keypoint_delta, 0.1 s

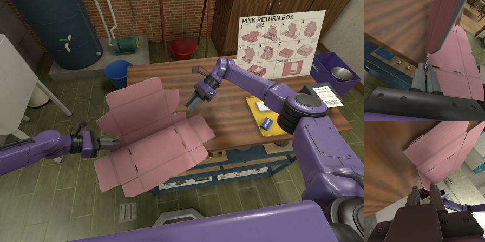R 32 596 454, -65 62 -44, 27 -36 -89, 26. L -263 632 298, 77 57 28, 45 -17 -88, 7. Base. Head -9 57. Camera 1490, 0 84 54, 100 0 0

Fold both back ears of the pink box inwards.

R480517496493489490511504492 L500500500498501504502499496 B500500500
